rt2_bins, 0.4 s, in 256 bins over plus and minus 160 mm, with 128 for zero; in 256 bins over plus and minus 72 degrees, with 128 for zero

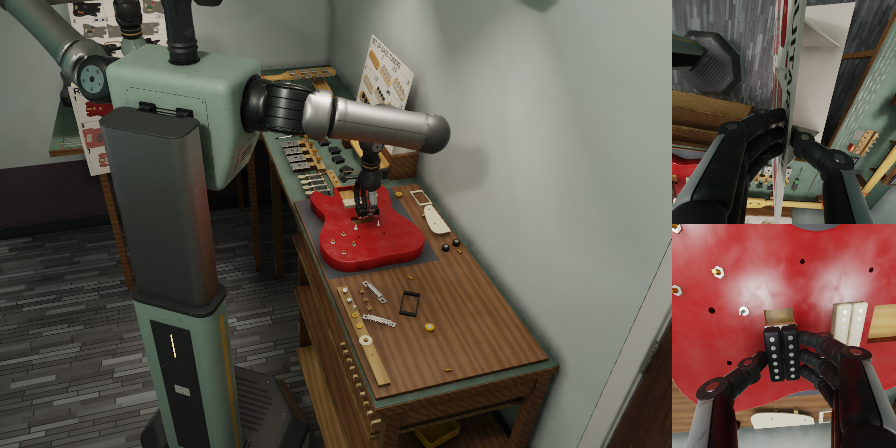R 434 -346 99, 2 1 -100, 83 56 2, 33, tips 0 -27 145, 23 24 146, 0 24 147, -23 24 147. L 433 414 402, 6 5 -100, 72 69 8, 0, tips 0 9 144, 23 -6 146, 0 -6 146, -23 -6 146. Base. Camera -1040 -700 1122, 77 24 -59, 31 -95 2

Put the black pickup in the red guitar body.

0 125 133 123 125 126 128 219 128 128 128 128 128 128 128 128 128 128 128 128 128 128 128 128 128 128 255 128 128 128 128 128 128 128 128 128 128 128 128 128 128 128
